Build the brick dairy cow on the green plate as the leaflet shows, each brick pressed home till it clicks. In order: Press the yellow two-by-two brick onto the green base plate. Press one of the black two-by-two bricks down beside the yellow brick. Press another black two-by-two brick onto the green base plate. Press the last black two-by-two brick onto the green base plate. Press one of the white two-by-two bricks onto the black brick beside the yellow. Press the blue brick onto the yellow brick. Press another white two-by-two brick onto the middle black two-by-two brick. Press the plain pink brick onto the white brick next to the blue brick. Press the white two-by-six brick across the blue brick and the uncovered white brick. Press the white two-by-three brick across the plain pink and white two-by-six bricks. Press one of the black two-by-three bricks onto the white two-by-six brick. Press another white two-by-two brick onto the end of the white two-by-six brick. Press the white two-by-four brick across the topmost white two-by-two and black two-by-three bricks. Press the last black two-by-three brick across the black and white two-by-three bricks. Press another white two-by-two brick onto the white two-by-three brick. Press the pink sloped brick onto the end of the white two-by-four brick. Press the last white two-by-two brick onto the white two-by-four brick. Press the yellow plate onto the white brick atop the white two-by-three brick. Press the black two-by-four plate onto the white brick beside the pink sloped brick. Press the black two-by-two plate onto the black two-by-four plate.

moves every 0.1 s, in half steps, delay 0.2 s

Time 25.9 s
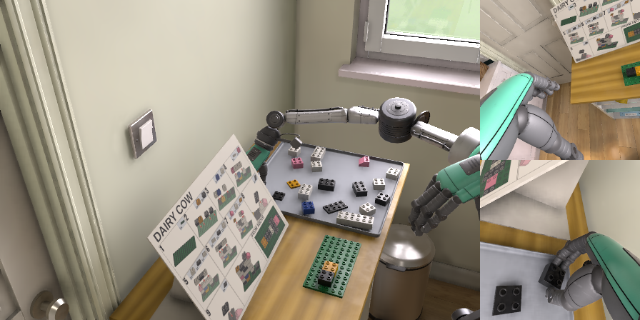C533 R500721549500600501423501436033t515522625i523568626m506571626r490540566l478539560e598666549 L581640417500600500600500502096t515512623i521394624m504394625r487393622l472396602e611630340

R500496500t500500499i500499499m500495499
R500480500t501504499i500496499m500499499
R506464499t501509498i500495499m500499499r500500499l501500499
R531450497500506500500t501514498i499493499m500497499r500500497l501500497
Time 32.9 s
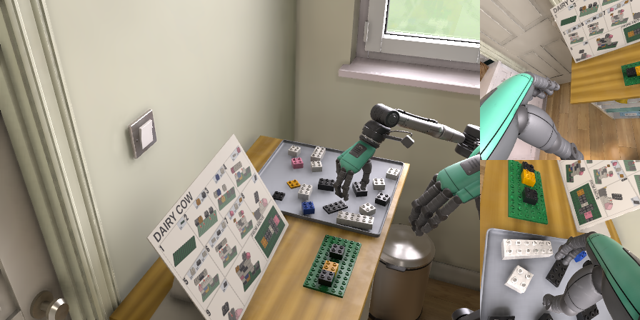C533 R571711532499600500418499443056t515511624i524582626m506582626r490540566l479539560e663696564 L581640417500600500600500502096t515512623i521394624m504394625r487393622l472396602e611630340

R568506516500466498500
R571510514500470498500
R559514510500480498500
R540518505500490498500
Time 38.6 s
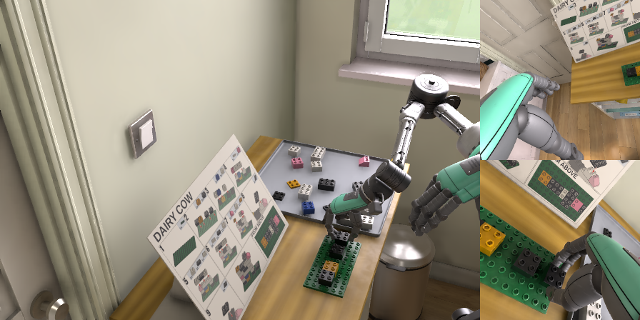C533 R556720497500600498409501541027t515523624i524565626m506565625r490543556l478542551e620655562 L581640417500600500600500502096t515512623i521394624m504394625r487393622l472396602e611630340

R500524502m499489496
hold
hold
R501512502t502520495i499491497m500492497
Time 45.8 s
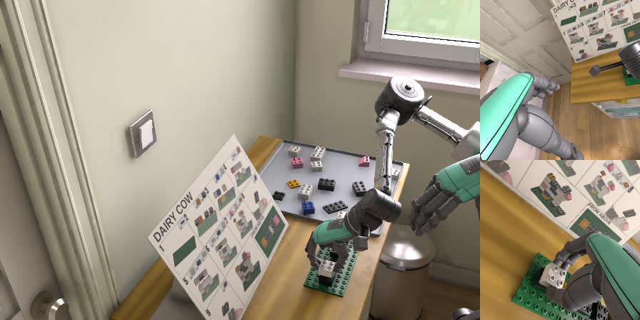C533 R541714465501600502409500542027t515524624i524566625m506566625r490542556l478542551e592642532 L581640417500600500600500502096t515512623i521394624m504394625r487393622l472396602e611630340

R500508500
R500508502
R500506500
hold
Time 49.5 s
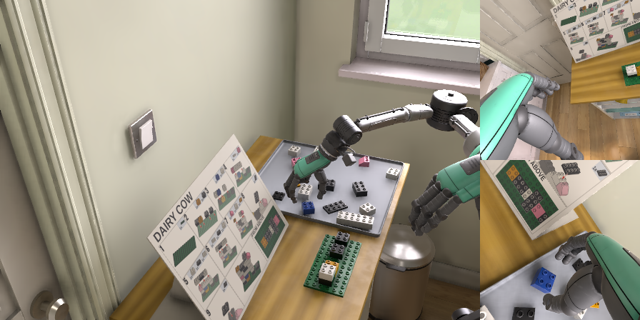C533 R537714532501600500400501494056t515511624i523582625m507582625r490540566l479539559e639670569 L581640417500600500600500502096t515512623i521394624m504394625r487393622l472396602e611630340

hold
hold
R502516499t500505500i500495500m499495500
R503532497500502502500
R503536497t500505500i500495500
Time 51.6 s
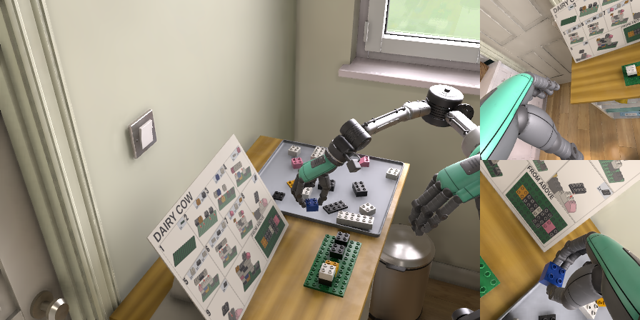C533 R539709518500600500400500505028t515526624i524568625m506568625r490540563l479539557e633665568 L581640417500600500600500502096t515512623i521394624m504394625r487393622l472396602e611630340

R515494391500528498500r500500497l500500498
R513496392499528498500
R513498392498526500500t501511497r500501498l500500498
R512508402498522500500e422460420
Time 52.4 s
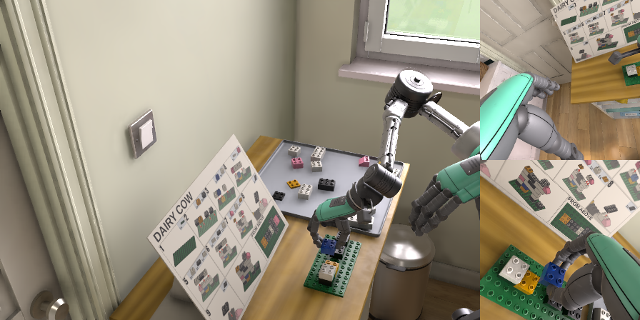C533 R544709476501600501408501539027t515525624i524567626m507568625r491541558l479540552e600644544 L581640417500600500600500502096t515512623i521394624m504394625r487393622l472396602e611629340

R500508500498500500500r500501499l500501499
hold
R500500500
R502500500500500502500
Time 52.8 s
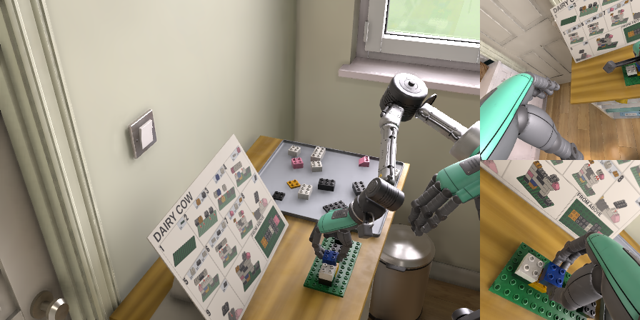C533 R544713474501600501409501541027t515525624i524567626m507568625r490541557l478541551e597645541 L581640417500600500600500502096t515512623i521394624m504394625r487393622l472396602e611630340

R503500497494504507500
R504502493491508512500
R503504495491506510500
R503506497
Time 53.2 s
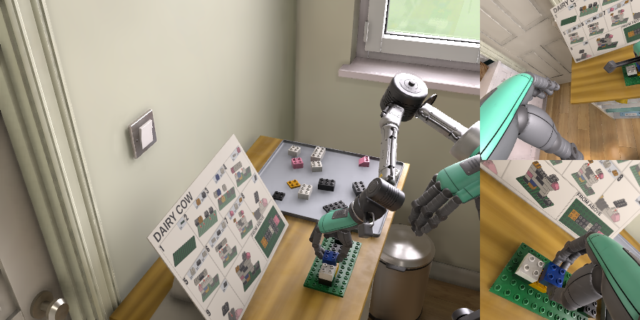C533 R545713473499600499409500542027t515525624i524567626m507568625r490542556l478542551e598645542 L581640417500600500600500502096t515512623i521394624m504394625r487393622l472396602e611630340

R500506500
R500508500
R500506500
hold
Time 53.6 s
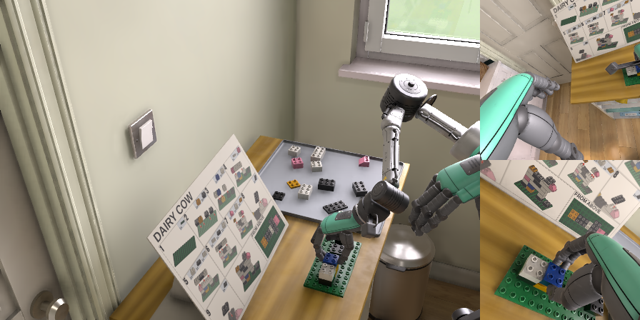C533 R545715472494600495410497544027t515525624i524567626m507568625r490542556l478542551e598646542 L581640417500600500600500502096t515512623i521394624m504394625r487393622l472396602e611630340

hold
R500500500t502511498i499494498m499494498r500501499
R502496500
hold
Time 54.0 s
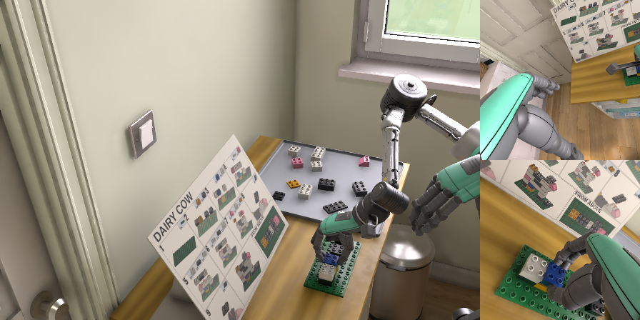C533 R545715472494600495410497544027t515525624i524567626m507568625r490542556l478542551e597646542 L581640417500600500600500502096t515512623i521394624m504394625r487393622l472396602e611630340

hold
R502502500
R500506500
R500506500
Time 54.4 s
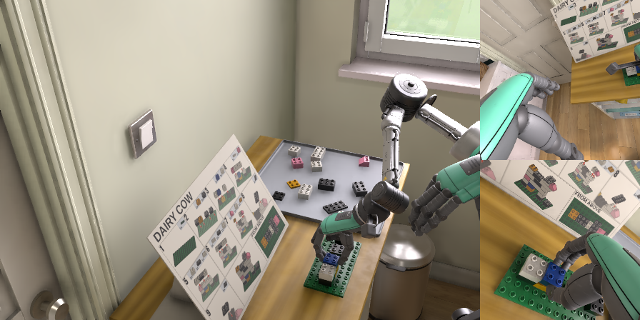C533 R545715472495600495410497544027t516525624i523567625m506567625r490543556l478542551e598646542 L581640417500600500600500502096t515512623i521394624m504394625r487393622l472396602e611630340

hold
hold
R500498500
R500496500
R500496500500498500500
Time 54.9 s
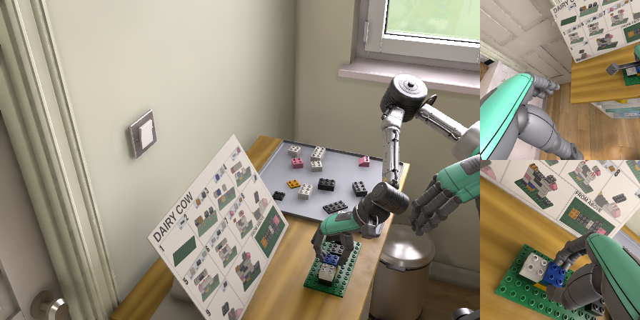C533 R545715472494600495410497544027t516525624i523567625m506567625r490543556l478542551e597646542 L581640417500600500600500502096t515512623i521394624m504394625r487393622l472396602e611630340

R500498500502494500500
R502502500
R502506500500498500500
hold
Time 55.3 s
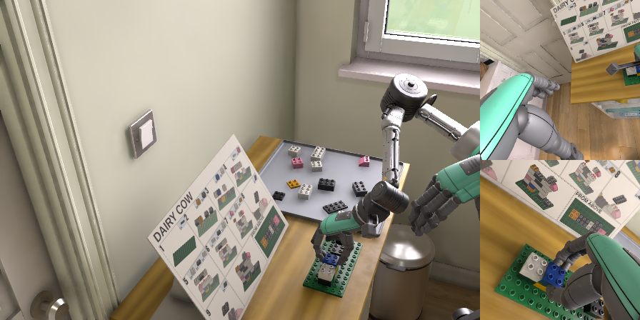C533 R545715472495600495410497543027t516525624i523567625m506567625r490543556l478542551e598646542 L581640417500600500600500502096t515512623i521394624m504394625r487393622l472396602e611630340

R500504500
hold
Rt500512497m500496499
R500504500t500515496i500493498m500495498r499500500
R500510500t501523493i499489497m500491497r500500501l500500501
R500518500t501525492i499487497m500489496
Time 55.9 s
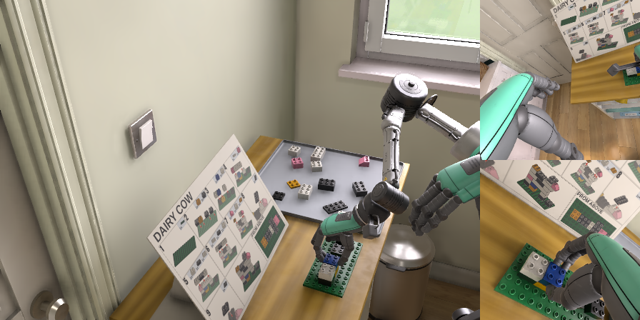C533 R545715472495600495409497542027t516525624i523567625m506567625r490543556l478542551e598646543 L581640417500600500600500502096t515512623i521394624m504394625r487393622l472396602e611630340

R500522500t501525492
R500524500i498487496r500501499
R500524500
hold
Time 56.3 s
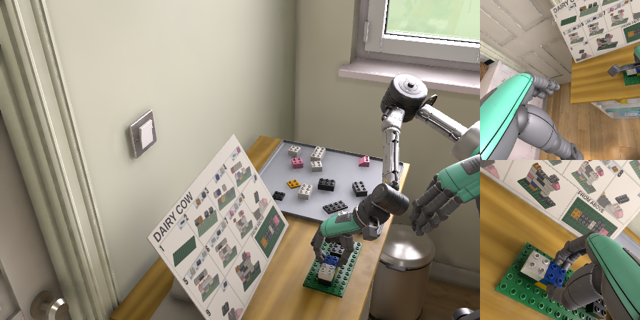C533 R545716472494600495409496542026t516526624i524567625m506567624r490543557l478542551e598646542 L582640417500600500600500502096t515512623i521394624m504394625r487393622l472396602e611629340

hold
R502512500t501513497i499494499m500495499
R502502500t500501500i500500501m500500501
R500502500t500499500i500501500m500501500e499506504
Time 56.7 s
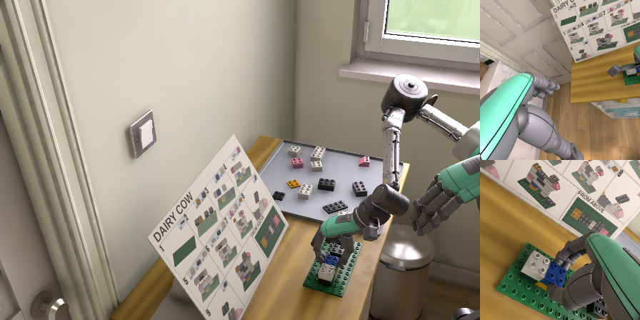C533 R545717472494600495409496542026t516526624i523566625m506566624r490543556l478542551e597646542 L582640417500600500600500502096t515512623i521394624m504394625r487393622l472396602e611630340

R500500500t500498500i500501500
R502484500t500498500i500502500m500502500
R501466504t500498500i500503500m500503500
R497454530t500492500i500508500m500509500r500498504l501498502
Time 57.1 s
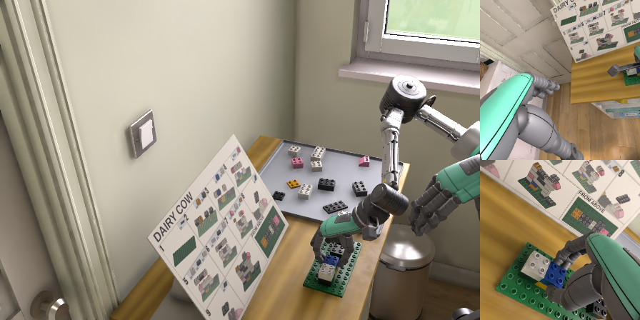C533 R545716472495600495409497542030t516524624i523569625m506568625r490543556l478542551e597647543 L581640417500600500600500502096t515512623i521394624m504394625r487393622l472396602e611630340

R494456560t499489500i500512500m500512500r500499503l500499503
R493472591r500498506l501498504
R492488607502502499500r500499504l501499505e572540572
R492498613t500498500r499500504
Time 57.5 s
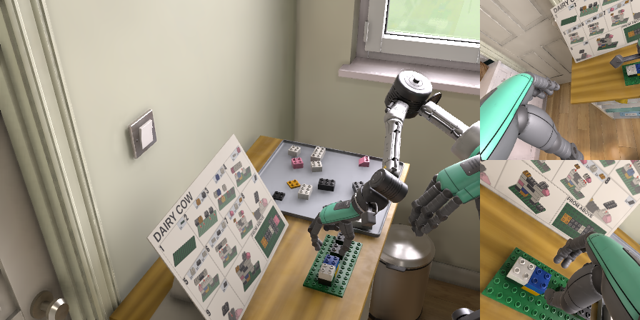C533 R544709478495600495409497542046t516516624i523577626m506577625r490542559l478540553e603645548 L581640417500600500600500502096t515512623i521394624m504394625r487393622l472396602e611629340

R492502613502504499500m500501500r500500502l500500503
R490502613r500500502
R492504615502504499500
R492502615r500500502
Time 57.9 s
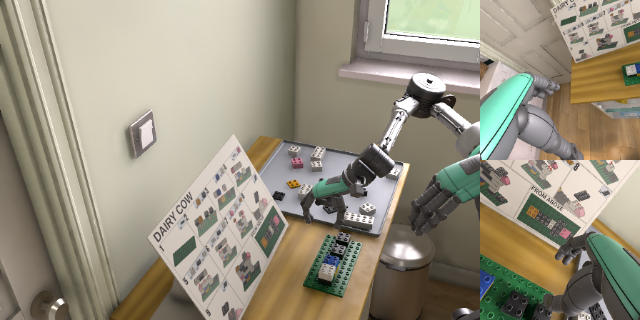C533 R543707500495600496410498543056t515511624i523582626m506582625r490541564l479539558e618654561 L581640417500600500600500502096t515512623i521394624m504394625r487393622l472396602e611630340

R492502615502504499500r500499501
R492504613503504497500r500499501
R490504613
R490502613502502499500
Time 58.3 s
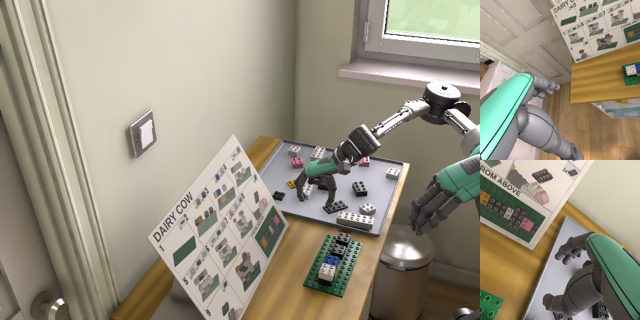C533 R541708523496600497411498545056t515511624i523582626m507582625r490541566l479539559e633664567 L581640417500600500600500502096t515512623i521394624m504394625r487393622l472396602e611630340

R492502613502504499500
R492502613502504499500
R492504613502504499500
R490502613
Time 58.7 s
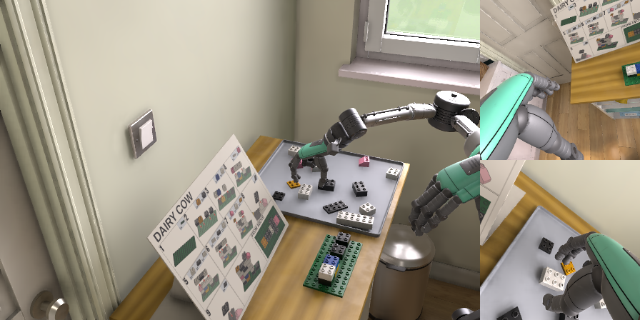C533 R539708546498600498411499546056t515511624i523582626m507582625r490540566l479539559e641672569 L581640417500600500600500502096t515512623i521394624m504394625r487393622l472396602e611630340

R490502613502504499500
R492502613
R493502611504504499500
R491502611
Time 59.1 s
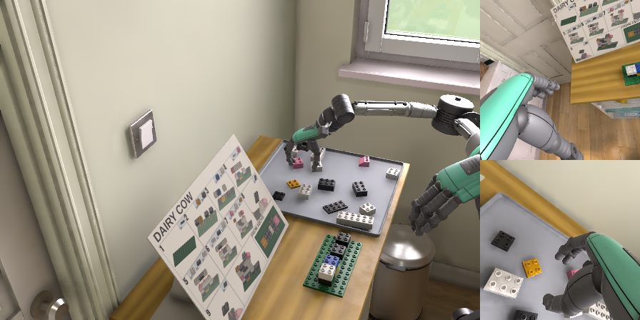C533 R537709569499600499412500548056t515511624i523582626m507582625r490540566l479539559e643674569 L581640417500600500600500502096t515512623i521394624m504394625r487393622l472396602e611630340

R491504609502502500500
R490508604502502500500
R493512593
R495518567
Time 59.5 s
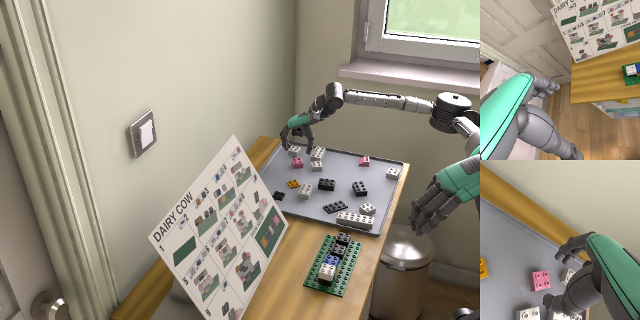C533 R536710592500600500413500550056t515511624i523582626m507582625r490540566l479539559e641672569 L581640417500600500600500502096t515512623i521394624m504394625r487393622l472396602e611630340

R497520538
R496514516
R499506504
hold
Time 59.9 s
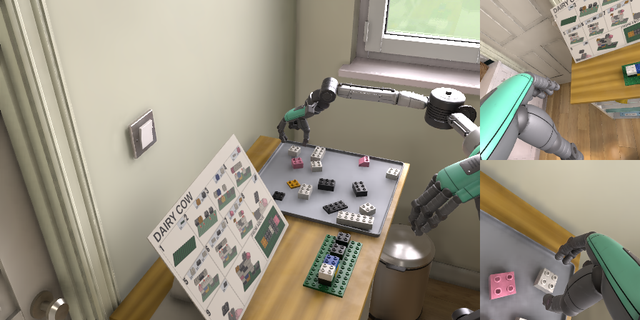C533 R535713607500600500414500550056t515511624i523582626m507582625r490540566l479539559e637668569 L581640417500600500600500502096t515512623i521394624m504394625r487393622l472396602e611630340

hold
hold
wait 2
R500500498
hold
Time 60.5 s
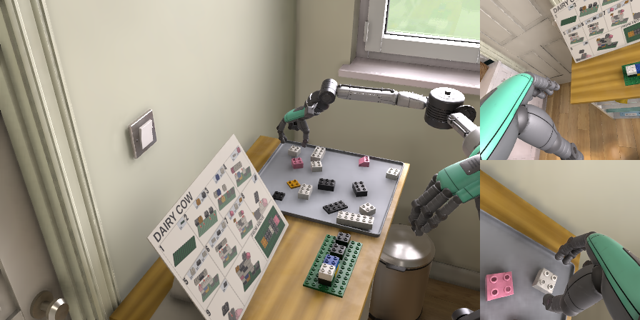C533 R535714607500600501414500550056t515511624i523582626m507582625r490540566l479539559e636668568 L581640417500600500600500502096t515512623i521394624m504394625r487393622l472396602e611630340

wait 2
R502514500t500505501i500495500m500495501
R503530503498500500500t500505501
R503536503t500505500i500495500m500495500
R501530502t500504500i500495500m500494500
Rt500504500i500495500m500495500
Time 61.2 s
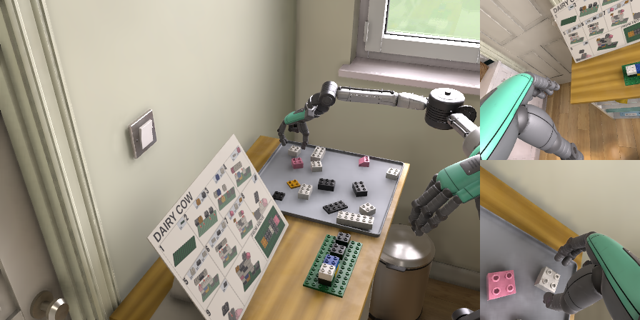C533 R535717607500600500414500550049t515514625i523578626m506579626r490540566l479539559e637669569 L581640417500600500600500502096t515512623i521394624m504394625r487393622l472396602e611630340

R500504498t500504500i500494500m500495500
Rt500505500i500494500m500494500
Rt500505500i500494500m500495500
R500500500t500505500i500494500m500495500
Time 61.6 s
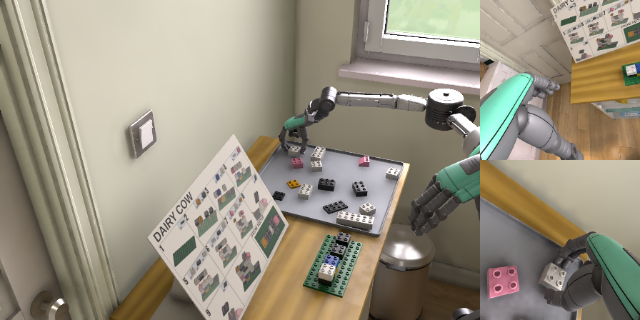C533 R535721608500600500414500550038t515519625i523572626m506572625r490540566l479539559e637669569 L581640417500600500600500502096t515512623i521394624m504394625r487393622l472396602e611630340

R500498500t500506500i500494500m500494500
R500482500t500502499i500498499m500499499
R501464494t500507498i500497499m500498499
R504448472t501512497i500496498m500497498r500500497l500500498
